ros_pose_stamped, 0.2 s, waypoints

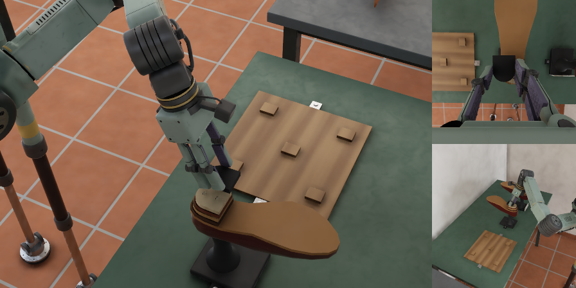R 655 168 240, 35 10 -93, 25 -97 -1, 40. Camera 1147 -345 1091, -46 48 -74, 75 66 -4
pose: {position: {x: 0.6554, y: 0.1684, z: 0.2396}, orientation: {x: -0.975, y: -0.124, z: -0.182, w: 0.026}}
gripper: {position: 0.0402}

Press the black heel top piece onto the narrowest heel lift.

pose: {position: {x: 0.6550, y: 0.1446, z: 0.2290}, orientation: {x: -0.976, y: -0.119, z: -0.181, w: 0.023}}
gripper: {position: 0.0264}
